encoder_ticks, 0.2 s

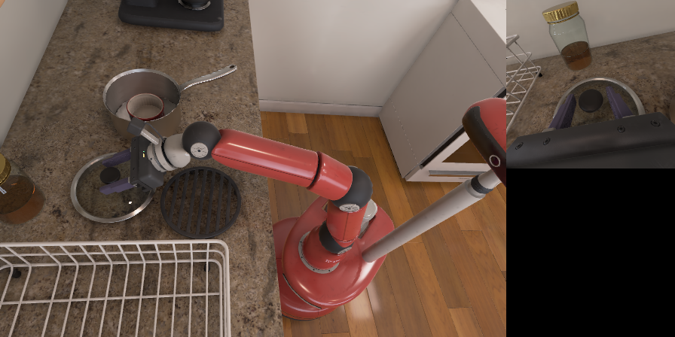R joints 28 13 -29 71 29 40 154, 500 -469 961, 68 -55 -48, -63 -78 0, 56. Torso joints 186. Camera 606 -81 1556, -49 -26 -83, -65 75 15
2362,2191,1713,2857,2382,2502,3800,56,186

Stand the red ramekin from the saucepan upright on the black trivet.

2364,2197,1710,2831,2379,2522,3809,56,186
